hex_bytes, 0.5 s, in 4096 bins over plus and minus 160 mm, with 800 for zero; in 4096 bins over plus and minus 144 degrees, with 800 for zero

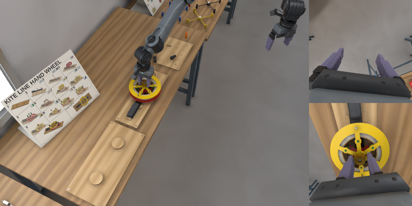R -59 1204 1010, 0 100 0, -93 0 36, 38. L 595 979 1062, 0 100 0, 94 0 34, 94. Base. Camera 2097, 0 81 59, 100 0 0

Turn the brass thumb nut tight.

7FA7F77FE80080189BFEA800800800800800800000800800800
